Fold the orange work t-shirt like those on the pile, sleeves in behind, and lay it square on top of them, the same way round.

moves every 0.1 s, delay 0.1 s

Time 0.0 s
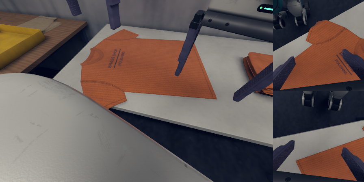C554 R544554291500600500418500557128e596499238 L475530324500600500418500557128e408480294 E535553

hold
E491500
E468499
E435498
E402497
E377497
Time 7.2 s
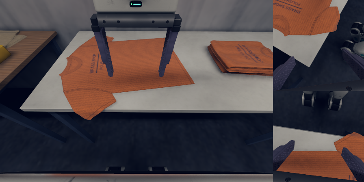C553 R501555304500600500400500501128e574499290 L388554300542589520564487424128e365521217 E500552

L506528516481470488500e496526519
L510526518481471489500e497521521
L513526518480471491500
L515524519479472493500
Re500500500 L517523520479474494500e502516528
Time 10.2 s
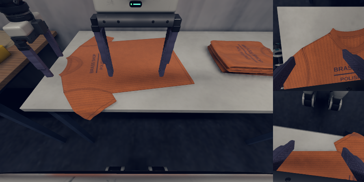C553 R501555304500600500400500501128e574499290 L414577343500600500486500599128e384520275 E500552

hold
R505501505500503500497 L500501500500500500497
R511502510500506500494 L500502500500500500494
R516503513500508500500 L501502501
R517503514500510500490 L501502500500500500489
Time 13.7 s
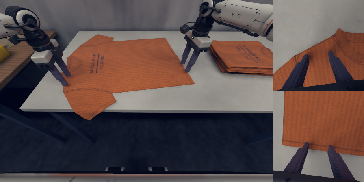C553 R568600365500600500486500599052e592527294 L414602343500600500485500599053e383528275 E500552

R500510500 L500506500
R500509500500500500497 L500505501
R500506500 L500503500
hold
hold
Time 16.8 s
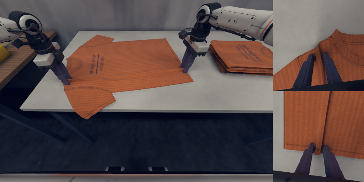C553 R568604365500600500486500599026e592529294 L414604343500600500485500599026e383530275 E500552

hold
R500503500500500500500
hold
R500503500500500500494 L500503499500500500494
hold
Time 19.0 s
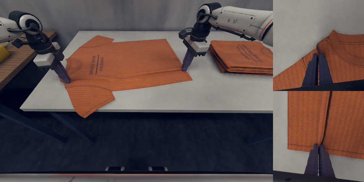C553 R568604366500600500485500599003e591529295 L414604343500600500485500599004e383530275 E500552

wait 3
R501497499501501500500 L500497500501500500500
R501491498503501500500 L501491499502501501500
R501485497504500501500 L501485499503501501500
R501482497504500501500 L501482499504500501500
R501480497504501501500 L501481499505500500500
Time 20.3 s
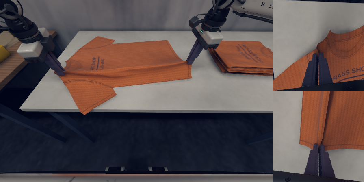C553 R569589362498599513487487598003e604520286 L415589342498599513487487598004e378524269 E500552

R503470492507501501500 L502471496507501501500
R503469491508501501500 L502469496507501501500
R503467489508501501500 L502467495508501501500
R503465488508501501500 L502465494509501501500
R504463486509501501500e516488477 L503463493509501501500
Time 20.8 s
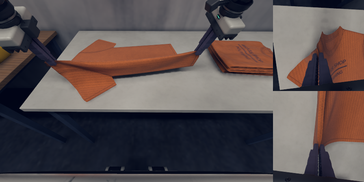C553 R571570357496596529490471595003e614514276 L416570339497596529489471595004e375521262 E500552

R505462485509501501500 L503462492509501501500
R505461483510502501500 L503461490510501501500e495492485
R504460481510502501500 L503460489511501501500e495492484
R504459480511501501500 L504459488511502501500
R504459480511501500500 L503458489511502501500
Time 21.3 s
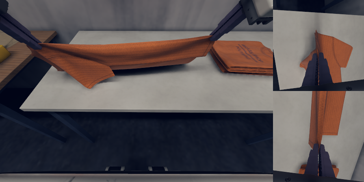C553 R573548348496588547493453588003e622510263 L418549334496588547492453588004e372517254 E500552

R504459480511502501500 L503459489511501501500
R504459480510502501500 L503460488511501501500
R504460479510502500500 L503460487510502501500
R503460479510502500500e507496481 L502460486510502501500
R502460478511501501500e506496481 L501460486511501501500
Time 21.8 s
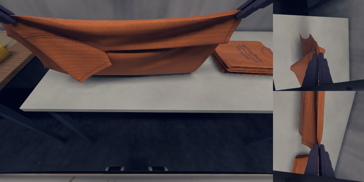C553 R575526336497577564496436577003e628509251 L420527328497577564496436577004e370515248 E500552

R502461477510501501500 L501460486511501501500
R502462478510501500500 L502462485510501500500
R502463478510502500500 L502463485510501500500
R502464478510502500500 L502464485510501500500e500493491
R502466478509501500500 L502466484510501501500
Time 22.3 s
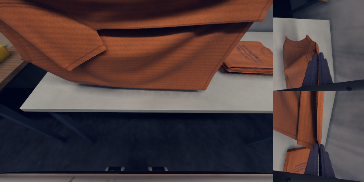C553 R576506324498563578498422563003e631508243 L421506319498563578498422563004e370512244 E500552

R503468478509501500500 L502468484509501501500
R503469479509501501500 L502469485509501500500
R502471479509501500500 L502470485509501500500
R502473479508501500500 L501473484509501500500
R502474480508501500500 L501475484508501500500
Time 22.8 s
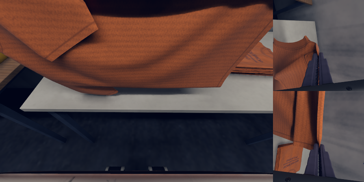C553 R577489312499549587499413549003e631507238 L422489311499549587499413549004e370509241 E500552

R502476481508501500500 L502476485507501500500
R502478482507501500500e499498499 L502477485507500501500
R502479482507501500500e498498502 L502479486507500501500
R502481483506501500500 L501480487507500500500
R502482484505501500500 L501482487506501500500e500496492
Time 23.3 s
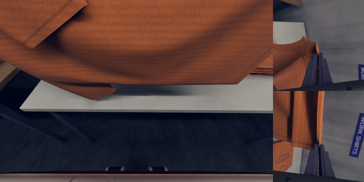C553 R578476302500536593500407536003e631505236 L423476303500537593500407537004e371506239 E500552

R501484485505501500500 L501484487505501500500
R501486486505501500500 L501486488505500500500
R501487488505500500500 L501488490505500500500
R501489490504500500500 L501489492504500500500
R501494494 L501493495
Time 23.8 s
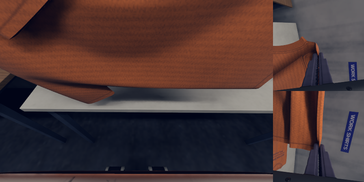C553 R579468294501528596501404528003e630503234 L423469296501528596500404528004e371504236 E500552

L500497498501500500500
L500500500
hold
R500500499 L500501499
R500504497 L500504497
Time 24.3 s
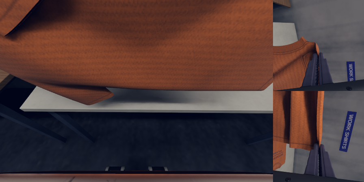C553 R579467293501527596501404527003e630503234 L423467295501527596500404527004e371504236 E500552

R500508494 L500507494499500500500
R501511491498500500500e502505504 L500511492498500500500
R501514490497500500500 L500514491497500500500
R500517492496500500500 L499518491496500500500
R500520491495500500500 L499520491495500500500
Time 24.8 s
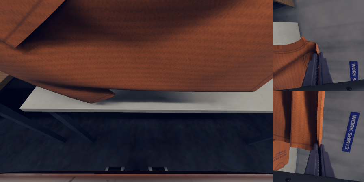C553 R579473289501530595501405530003e631505234 L423473292501530595500405530004e370506234 E500552

R500523492494500500500 L500523492495500500500
R500526495494500500500 L500526494494500500500
R500530498492500500500 L500530497492500500500
R500534499490500500500 L500534500490500500500
R500538500488500500500 L500538501488500500500
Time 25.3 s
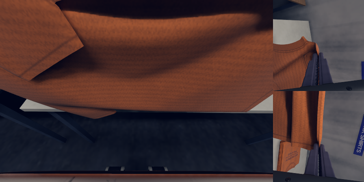C553 R579487286501541591501409541003e633509233 L423487289501541591500409541004e368511233 E500552

R500540501487500500500 L500540501487500500500
R500539501487500500500 L500539501487500500500
R500538501487500500500e503509497 L500537501487500500500e497508498
R500535502487500500500 L500535501487500500500e498507499
R500531503488500500500 L500531502488500500500e499505499
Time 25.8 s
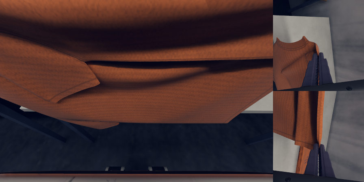C553 R579509287501561579501421561003e635515233 L423508289501561579500421561004e366516233 E500552

R500528504489500500500 L500529504489500501500e499505502
R500526504490500500500 L500525504490500501500
R501523504491500500500 L500523504491500500500
R501520505492500500500 L500520505492500500500
R500516505493500500500 L500517505493500500500
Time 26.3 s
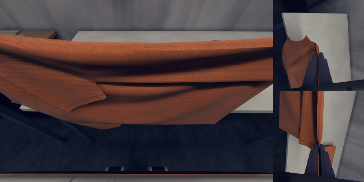C553 R579523289501575566501434575003e636518234 L424523291501575566501434575003e366519234 E500552

R500513504494500500500 L500513503494500500500
R500507502 L500507501
hold
hold
hold
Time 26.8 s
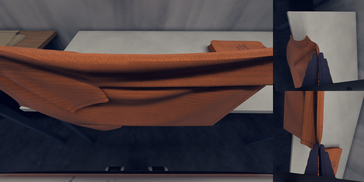C553 R579527291501579561501439579003e636519235 L424527293501580561501439579003e366520235 E500552

hold
hold
L500499501
hold
hold
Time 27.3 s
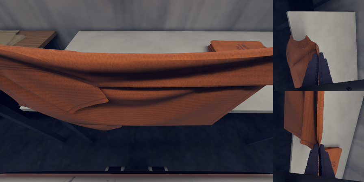C553 R579527291501579561501439579003e636519235 L424527293501579561501439579003e366520235 E500552

hold
hold
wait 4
B504500500
L499500500499500500500 B516500499
R500501501499500500500 B532500498
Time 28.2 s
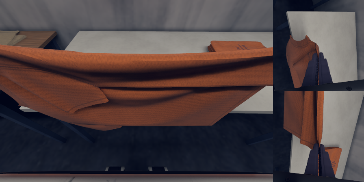C553 R579527291501579561501439579003e636519235 L424527293501579561501439579003e366520235 E500552

L500501503 B545500497
R500501502 B551500497
B550500498
B541500498
B527500499
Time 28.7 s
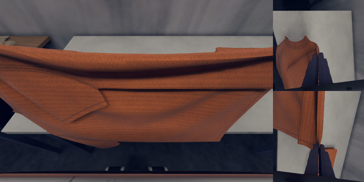C553 R579527290501580560501440580003e636519232 L424527293501580560501440580003e366519233 E500552

hold
L500499497501500500500
hold
hold
hold
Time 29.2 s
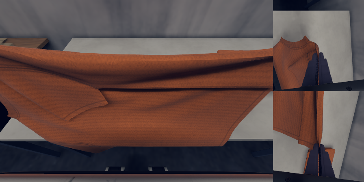C553 R579527290501580561501439580003e636519235 L424527293501580561501439580003e366519236 E500552

hold
hold
hold
hold
hold
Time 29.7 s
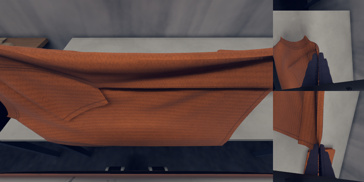C553 R579527290501580560501440580003e636519235 L424527293501580560501440580003e366519235 E500552

hold
hold
hold
hold
hold
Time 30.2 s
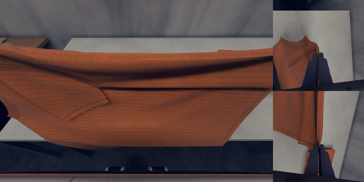C553 R579527290501580560501440580003e636519235 L424527293501580560501440580003e366519235 E500552

hold
hold
hold
hold
hold
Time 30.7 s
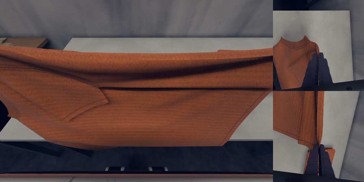C553 R579527290501580560501440580003e636519235 L424527293501580560501440580003e366519235 E500552

hold
hold
hold
hold
hold
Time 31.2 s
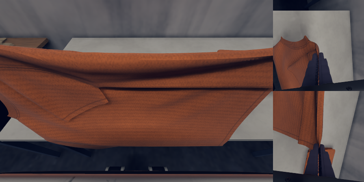C553 R579527290501580560501440580003e636519235 L424527293501580560501440580003e366519235 E500552

hold
R501503507499500500500 L498503507499500500500
R502506515498500500500 L497507514498500500500
R501509520497500500500 L498509519497500500500
R500510521496500500500 L499510520496500501500
R500511523496500500500 L499510521496500501500
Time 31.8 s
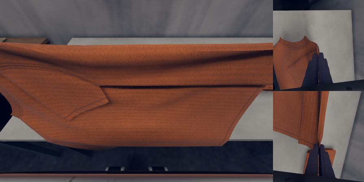C553 R579530296501582558501442582003e636519237 L423530298501582558501442582003e366520237 E500552

R500512525497500500500 L499511523497500500500
R499512526497500500500 L499513524497499500500
R499513527496500500500 L499514525496499500500
R500515529496500500500 L499515527496500500500
R500517530496500500500 L499516529496500500500
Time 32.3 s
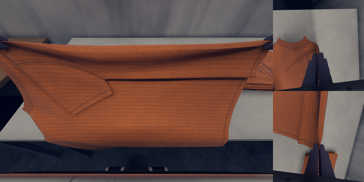C553 R579535308500585552501448585003e634518244 L423536309500585552501448585003e368518243 E500552

R499517530496500500500e495497514 L499517529496500500500
R500518530496500500500e494497514 L500518529496500500500
R500519530497500500500e494499515 L500519530497500500500e507496514
R500520531497500500500e493500516 L500520530497499500500
R500521530497500500500 L500521530497500500500
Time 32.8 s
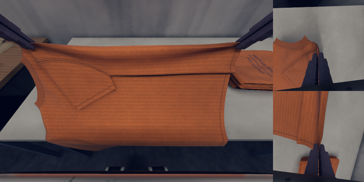C553 R579546326500590544501456590003e631517252 L422546326500590543501457590003e371517252 E500552

R500523530497500500500 L499523530497500500500
R500525530497500500500 L499525529497500500500
R500525529497500500500 L500525529498500500500
R500525528498500500500 L500526529498500500500
R500526528498500500500 L500526528498500500500
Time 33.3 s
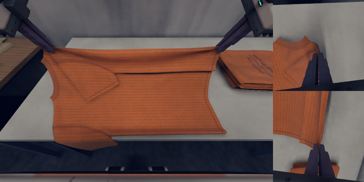C553 R579559342500593537500463593003e626518263 L422559343500593537500463593003e376517262 E500552

R500526528498500500500 L500526528498500500500
R500526528498500500500 L500526528498500500500
R500525527498500500500 L500525527498500500500
R500524527 L500524527
R501524526499500500500 L500524526499500501500e515504518
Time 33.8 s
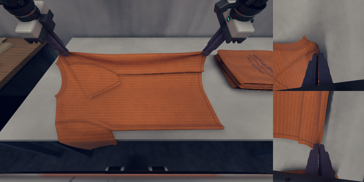C553 R579573358500595532500468595003e619522273 L422573358501595532500468595003e383520273 E500552

R501524526 L499524525e516503518
R500524525 L500523525499500500500e516507517
R500523524500500499500 L500523524
R500521523499500499500 L500521523500499500500
R500519521 L500519522
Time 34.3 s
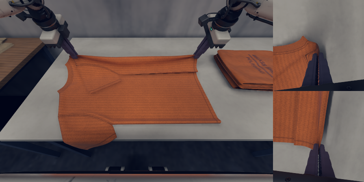C553 R579585370500595531500469595003e610527283 L422585370500595530501470595003e392524283 E500552

R500516520 L500516520500500500500
R500514519 L500514518
R500512517 L499512517
R500510516 L499510517
R500509515 L500509515
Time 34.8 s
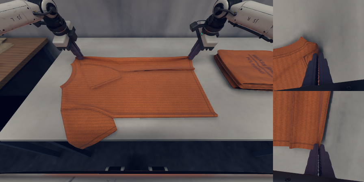C553 R579595382500596529500471596003e600531290 L422595382501596529500471596003e401529290 E500552

R500508514 L500508513
R500506512 L500506512
R500505511 L500505512
R500504510 L500504510
R500504508 L500504508
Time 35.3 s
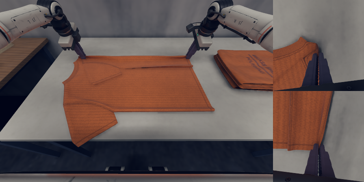C553 R579599389500596530500470596003e591534295 L422599390501596529500471596003e411533296 E500552

R500502505 L500502505
hold
hold
hold
hold
hold
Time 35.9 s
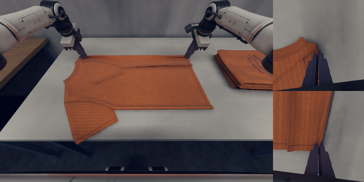C553 R579600391500595530500470595003e587535297 L423600392500595530500470595003e414534297 E500552

L499501499
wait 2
L500500500
hold
R500500500500500500510 L500500500500500500510
R500500501500500500505 L500500501500500500505
R500500503500500500509 L500500503500500500509
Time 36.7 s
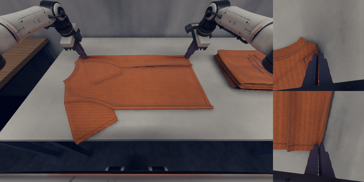C553 R579600391500595530500470595003e587535297 L422601392500595530500470595003e414534297 E500552

R500500503 L500500503
R500500503500500500516 L501500503500500500505
R500500503 L500500503
R500500503500500500518 L500500503500500500507
R499500503 L501500502
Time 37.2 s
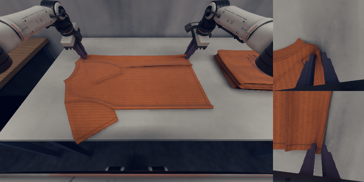C553 R579600393500595530500470595019e583536298 L422600393500595530500470595019e417535298 E500552

R499500502500500500506 L501500502500500500506
R500500502 L500500502
R500499502500500500505 L500499502500500501505
R500497501 L499497501
R500493501500500500504 L500494501500500500504
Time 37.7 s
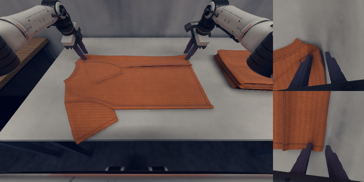C553 R579600394500596530500470596036e579536299 L423600394500595530500470595037e421535299 E500552

R500489501 L500489501
R499486501500500500504 L500486501500500500504
R501485501 L500484501
R500484500 L500484500
R499483496498500500500 L501484496498500500500
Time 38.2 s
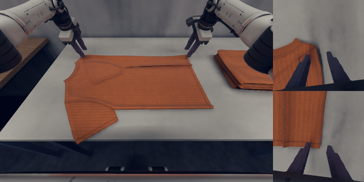C553 R579594395500595530500470595044e575533300 L422594395500595530500470595045e423532300 E500552

R501483491497500500500 L501483492497500500500
R499484487497500500500 L503484488497500500500
R500485483497500499497 L502486483497500500500
R499485479497500500500 L503485480497500500500
R499485474496500501496 L504485475496500500500
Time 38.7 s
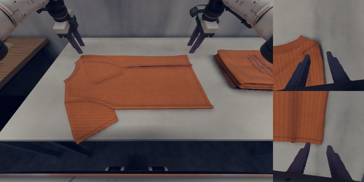C553 R579585390501597526500474597044e582528297 L423586390500597526500474597045e418527298 E500552

R499486471495500501500 L506485471496500500500
R499490471495500500500 L506488469495500499500
R499494472495500500500 L507492468495500499500
R500497471495500501500e521493487 L508493465495500499500
R500497469495500501500 L509494462494500500500
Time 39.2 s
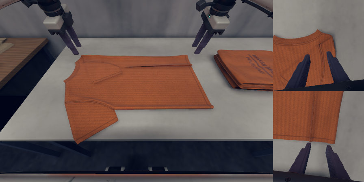C553 R578579375501598519500481598040e598524291 L426579374500598519500481598045e404521291 E500552

R499496468495500500500 L510494458494500500500
R499497467494500500500 L511495456494500500500
R500498466494500501500 L511495454494500499500e481493483
R501499466494500501500 L513496454494500499500
R501499467495500500500 L513497454494500500500
